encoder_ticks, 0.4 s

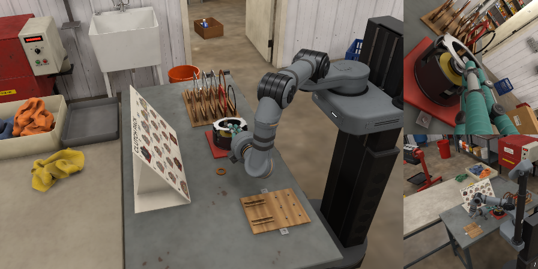R joints 0 -43 74 95 -77 103 50, 481 -37 991, -1 -98 -22, 0 -22 98, 7. Torso joints 852. Base. Camera 771 960 1753, -13 -79 -60, -98 21 -6
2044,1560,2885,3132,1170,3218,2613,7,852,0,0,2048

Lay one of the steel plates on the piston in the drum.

2036,1570,2938,3091,1173,3204,2627,0,853,0,0,2048
